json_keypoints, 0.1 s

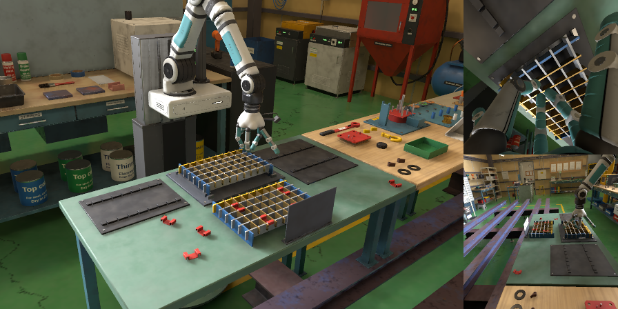R 494 61 93, 0 0 -100, 3 -100 0, 14, tips 0 -15 147, 113 -37 129, 9 12 147, -9 12 147, -111 -36 131. Base. Camera 1586 -851 703, -73 55 -41, 59 81 3
{"arm": {"points": [494.2, 61.2, 212.6, 493.6, 78.1, 92.5, 494.5, 44.0, 92.6], "thumb": [0.0, -14.7, 147.1], "index": [113.4, -37.0, 128.5], "middle": [8.9, 12.4, 146.8], "ring": [-8.8, 12.4, 146.6], "little": [-111.5, -36.2, 130.5]}, "base": [0.0, 0.0, 0.000]}

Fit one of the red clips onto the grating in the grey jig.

{"arm": {"points": [492.6, 62.4, 213.3, 492.1, 79.2, 93.3, 493.0, 45.3, 93.3], "thumb": [0.0, -14.8, 147.1], "index": [113.2, -37.0, 128.7], "middle": [8.8, 12.6, 146.5], "ring": [-9.2, 11.9, 146.8], "little": [-113.8, -36.7, 128.0]}, "base": [4.4, -4.5, 0.000]}
